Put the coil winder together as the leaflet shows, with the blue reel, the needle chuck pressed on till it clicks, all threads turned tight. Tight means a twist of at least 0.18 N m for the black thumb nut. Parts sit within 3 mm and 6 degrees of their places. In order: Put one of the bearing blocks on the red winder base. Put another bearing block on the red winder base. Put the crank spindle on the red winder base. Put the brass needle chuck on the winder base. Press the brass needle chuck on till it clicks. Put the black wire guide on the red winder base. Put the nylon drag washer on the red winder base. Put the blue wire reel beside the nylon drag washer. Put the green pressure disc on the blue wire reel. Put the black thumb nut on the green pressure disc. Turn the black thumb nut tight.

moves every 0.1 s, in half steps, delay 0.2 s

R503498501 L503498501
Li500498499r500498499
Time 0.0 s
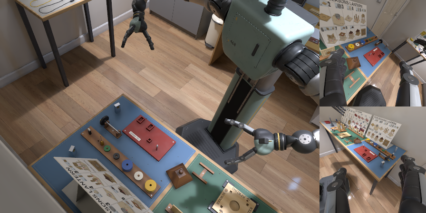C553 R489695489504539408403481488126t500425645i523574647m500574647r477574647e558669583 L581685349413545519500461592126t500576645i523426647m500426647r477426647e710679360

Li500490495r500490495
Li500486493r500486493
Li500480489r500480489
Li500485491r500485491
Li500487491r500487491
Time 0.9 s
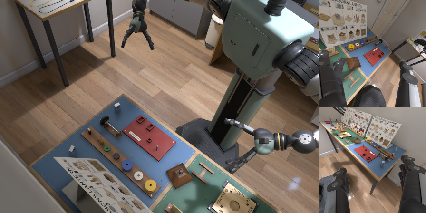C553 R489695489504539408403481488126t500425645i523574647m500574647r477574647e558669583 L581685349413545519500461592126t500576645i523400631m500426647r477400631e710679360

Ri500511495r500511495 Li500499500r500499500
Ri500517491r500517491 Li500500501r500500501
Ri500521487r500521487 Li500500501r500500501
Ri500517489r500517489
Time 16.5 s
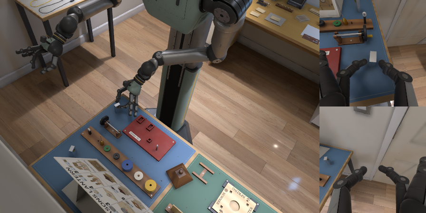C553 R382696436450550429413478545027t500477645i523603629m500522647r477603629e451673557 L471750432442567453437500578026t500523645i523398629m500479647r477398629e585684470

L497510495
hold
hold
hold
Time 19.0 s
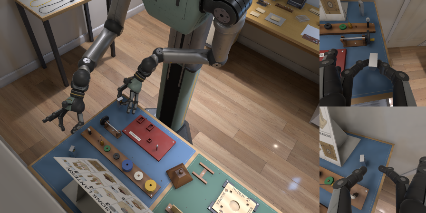C553 R420737382480565427403497524027t500477645i523603629m500522647r477603629e458688510 L474740432445567451433500574009t500515644i523415642m500488646r477415642e588685467

R511510487 L543446515500486500500i500502501r500502501e504506482
L527466508498490501500e495508482
L514484504e493506488
L505494502499498498500e494502497
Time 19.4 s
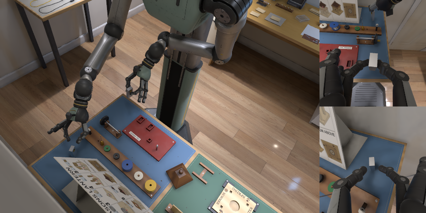C553 R425742374483567428402500522027t500477645i523603629m500522647r477603629e459687502 L485725437451568445424499566009t500515644i523419644m500488646r477419644e592683468

hold
hold
hold
R503506496
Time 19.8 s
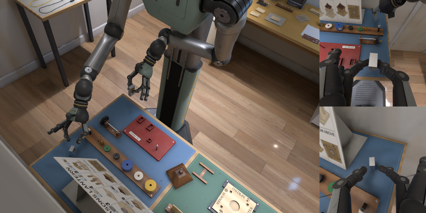C553 R425742374484567428402500522027t500477645i523603629m500522647r477603629e459687502 L487723437453568444423500564009t500515644i523420645m500488646r477420645e591684467

R501516490
R499526482
R497534479
R498536476
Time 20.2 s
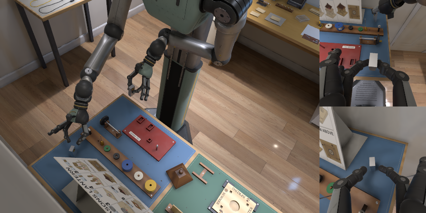C553 R425744373484567428402500522027t500477645i523603629m500522647r477603629e459687500 L487723437453568444423500564009t500515644i523420645m500488646r477420645e591684467

R500530479
R498518488
R499510494
hold
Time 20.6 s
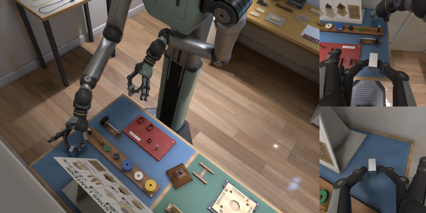C553 R424752368484567428402500522027t500477645i523603629m500522647r477603629e459685492 L487723437453568444423500564009t500515644i523420645m500488646r477420645e591684467

hold
hold
Rt500503500m500496500
Rt500504500m500495500
Rt500504500m500495500
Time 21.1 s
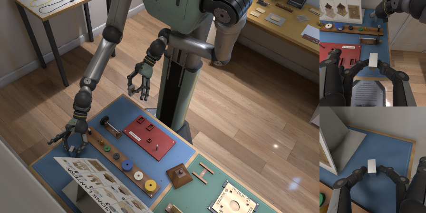C553 R424753367483567428402500522027t500477645i523603629m500522647r477603629e459685491 L487723437453568444423500564009t500515644i523420645m500488646r477420645e591684467

Rt500504500m500495500
Rt500504500m500495500
Rt500504500m500495500
Rt500504500m500495500
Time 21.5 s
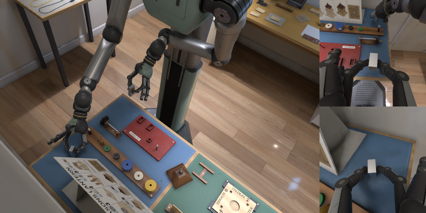C553 R424753367483567428402500522015t500482645i523603629m500515647r477603629e459685491 L487723437453568444423500564009t500515644i523420645m500488646r477420645e591684467

Rt500504499i500499501m500492497r500499501
Rt500513494i500495504m500478489r500495504
Rt500522488i500494505m500465478r500494505
Rt500525487i500494505m500463476r500494505
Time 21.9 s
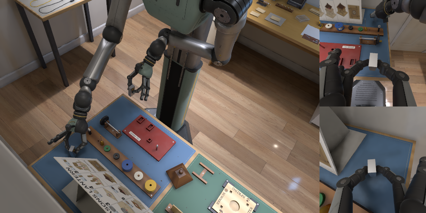C553 R424753367483567428402500522012t500483645i523602629m500513647r477602629e459685491 L487723437453568444423500564009t500515644i523420645m500488646r477420645e591684467

R502494499t500525487i500494505m500463476r500494505
R503488501t500524488i500494505r500494505
R501480502i500493505r500493505
R499472510500502500500i500493504r500493504
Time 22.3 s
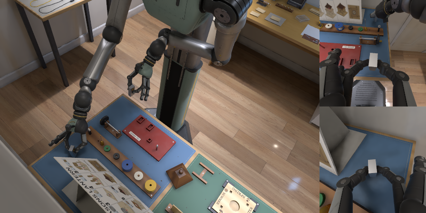C553 R424752367483567428402500522009t500485644i523594636m500512646r477594636e459685491 L487723437453568444423500564009t500515644i523420645m500488646r477420645e591684467

R495460521500506500500
R490454540502510499500i500495503r500495503e500510546
R482452558504514498500i500493504r500493504
R474450573504518498500
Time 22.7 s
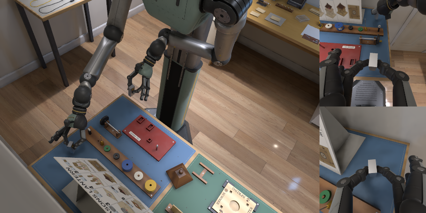C553 R423746370481567428403500525009t500485644i523587640m500512646r477587640e459686495 L487723437453568444423500564009t500515644i523420645m500488646r477420645e591684467

R473448583504522498500
R473448588502524499500
R470448591502524499500i500498501r500498501e510502572
R469450590502524499500e505498568
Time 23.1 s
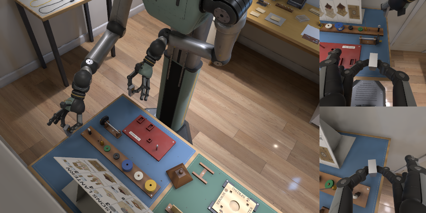C553 R417735387472569434408501539009t500485644i523581644m500512646r477581644e461689509 L487723437453568444423500564009t500515644i523420645m500488646r477420645e591684467

R469450590503524501500e508496564
R471450589503524501500e510494560
R469450590502526499500e508490560
R473454583500524500500
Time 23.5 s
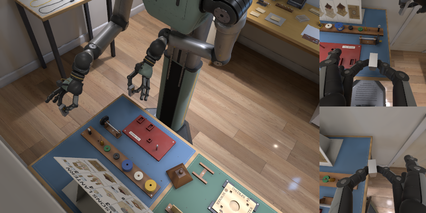C553 R410725407461570440416500555009t500485644i523580645m500512646r477580645e463688525 L487723437453568444423500564009t500515644i523420645m500488646r477420645e591684467

R476460572501520502500
R481470553501514502500
R487478534500510500500
R494486519500506500500
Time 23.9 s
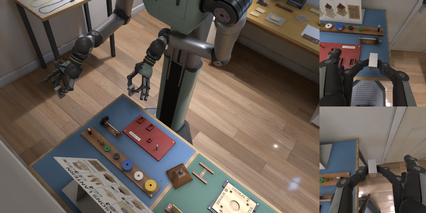C553 R404715425452571448427500568009t500485644i523580645m500512646r477580645e466686538 L487723437453568443423500564009t500515644i523420645m500488646r477420645e591684467

hold
R501498502
hold
hold
Le498504492
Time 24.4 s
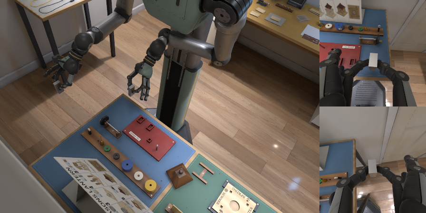C553 R402713428451571449428500570009t500485644i523580645m500512646r477580645e466686539 L487723437453568444423500564009t500515644i523420645m500488646r477420645e591684467

L503498501e493510479
Le493508479
hold
hold
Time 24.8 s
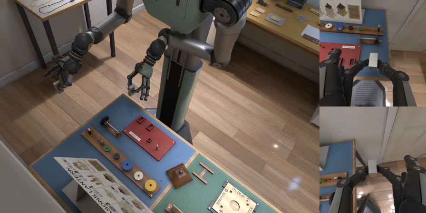C553 R402713428451571449428500570009t500485644i523580645m500512646r477580645e466686539 L487723437453568443423500564009t500515644i523420645m500488646r477420645e590685465

hold
hold
B500506500
B500520500
B500535500
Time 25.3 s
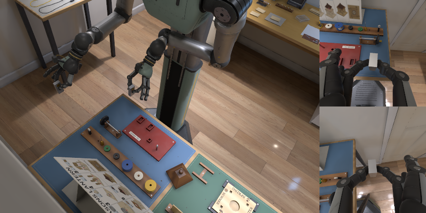C553 R402713428451571449428500570009t500485644i523580645m500512646r477580645e466686539 L487723437453568443423500564009t500515644i523420645m500488646r477420645e590685464

B499547501
B499554501
R508496498 B499556501
B500551501
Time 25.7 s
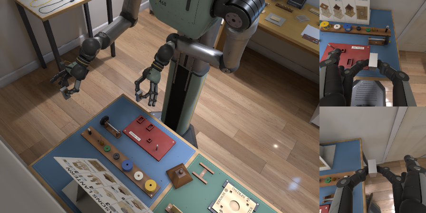C553 R415713417451571449428500570009t500485644i523580645m500512646r477580645e476686531 L500723427453568443423500563009t500515644i523420645m500488646r477420645e601685455

B500541500
B500528500
B499511500
hold
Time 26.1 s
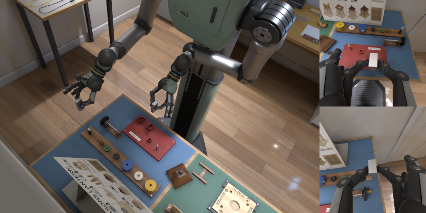C553 R433713403450571449428500570009t500485644i523580645m500512646r477580645e494686517 L517723413453568444423499563009t500515644i523420645m500488646r477420645e618685441

hold
hold
hold
hold
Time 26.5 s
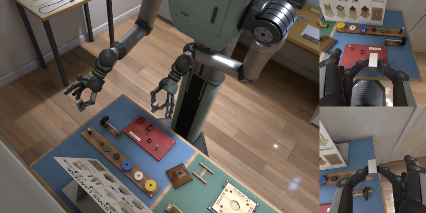C553 R432714404451571449428500570009t500485644i523580645m500512646r477580645e496686515 L516723414453568443423500563009t500515644i523420645m500488646r477420645e620685440

hold
hold
hold
hold
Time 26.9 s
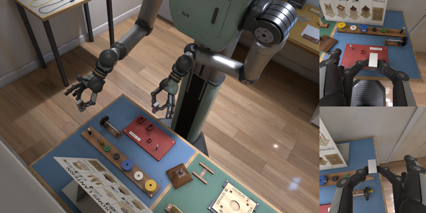C553 R433713403451571449428500570009t500485644i523580645m500512646r477580645e496686515 L517723413453568443423500563009t500515644i523420645m500488646r477420645e620685440

L498508496
L497522490e503498505
L491540484e507494517
L486554483e502492520
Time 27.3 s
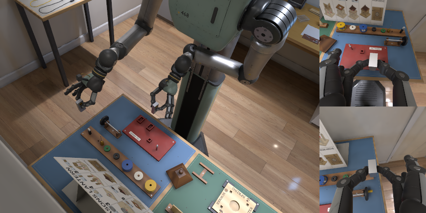C553 R433713403451571449428500570009t500485644i523580645m500512646r477580645e496686515 L516726412453568443423500563009t500515644i523420645m500488646r477420645e620685440

L485562481e496500502
L488562482
L492550489
L497534495
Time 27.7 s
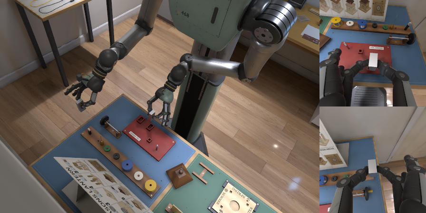C553 R433713404451571449428500570009t500485644i523580645m500512646r477580645e496686515 L513739408454568443423500563009t500515644i523420645m500488646r477420645e619685441

L501520497
L504510500
L503502501
Lt500476488i500501500m500538475r500501500
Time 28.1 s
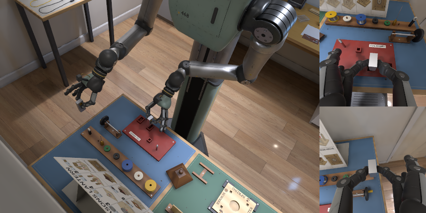C553 R433713403451571449428500570009t500485644i523580645m500512646r477580645e496686515 L512744407453568443423500563009t500515644i523420645m500488646r477420645e618686440

hold
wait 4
L506504499497498499500
L510508497496494497500
L508508498496494497500
